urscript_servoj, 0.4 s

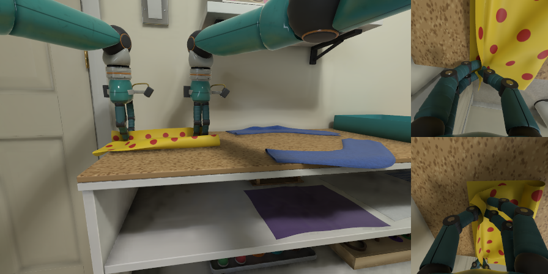R joints 120 27 -70 33 83 -87 -149, 718 -75 807, 12 1 -99, -99 -2 -12, 0, tips 0 0 145, 12 21 145, -12 8 148. L joints 119 36 -74 42 86 -86 33, 719 134 806, 12 1 -99, -99 -2 -12, 0, tips 0 5 147, 12 -5 148, -12 -6 148. Torso joints 320. Base. Camera 180 -14 896, 97 -14 -19, -15 -99 0
servoj([2.1006, 0.4740, -1.2170, 0.5769, 1.4432, -1.5200, -2.6021]) # right
rq_move(255) # right
set_thumb([0.000, 0.000, 0.145]) # right
set_index([0.012, 0.021, 0.145]) # right
set_middle([-0.012, 0.008, 0.148]) # right
servoj([2.0781, 0.6356, -1.2869, 0.7282, 1.5033, -1.5085, 0.5739]) # left
rq_move(255) # left
set_thumb([0.000, 0.005, 0.147]) # left
set_index([0.012, -0.005, 0.148]) # left
set_middle([-0.012, -0.006, 0.148]) # left
set_torso([0.320])
set_base([0.000, 0.000, 0.0000])

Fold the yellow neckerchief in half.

servoj([2.0798, 0.5834, -1.2142, 0.8310, 1.4226, -1.5202, -2.4565]) # right
set_thumb([0.000, 0.008, 0.141]) # right
set_middle([-0.012, -0.003, 0.143]) # right
servoj([2.0697, 0.7222, -1.2821, 0.9254, 1.4848, -1.5039, 0.6852]) # left
set_thumb([0.000, -0.007, 0.141]) # left
set_index([0.012, 0.005, 0.143]) # left
set_middle([-0.012, 0.004, 0.144]) # left
set_base([0.000, 0.000, -0.0001])
